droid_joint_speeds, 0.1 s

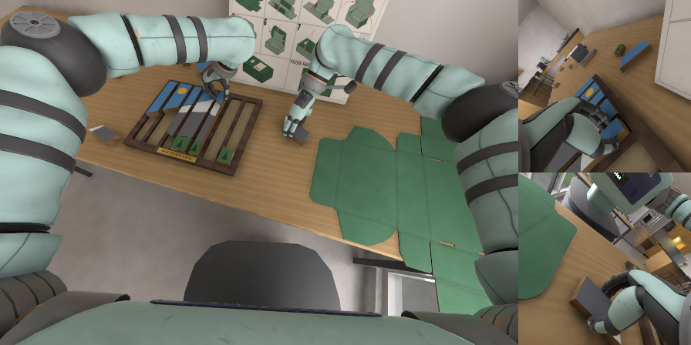R joints 89 42 -72 72 154 -103 -62, 525 -85 820, 0 0 -100, -75 66 0, 37, tips 12 15 104, 20 65 105, 6 65 105. L joints 106 36 -94 70 117 -117 173, 631 151 838, 0 -8 -100, -22 -97 7, 17, tips 13 -24 104, 20 -53 105, 6 -53 104. Torso joints 153. Base. Camera 192 3 1240, 41 3 -91, 5 -100 -1

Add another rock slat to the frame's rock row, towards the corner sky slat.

[-0.04, -0.04, -0.01, -0.06, -0.02, 0.00, -0.04, 0.72, -0.003, 0.014, 0.001, 0.000, 0.000, 0.000, 0.000, 0.000, 0.000, 0.12, -0.12, -0.35, -0.02, 0.02, 0.16, 0.04, 0.97, -0.002, 0.027, 0.012, -0.007, -0.011, 0.002, 0.004, -0.013, -0.001, 0.014, 0.000, 0.000, 0.00]
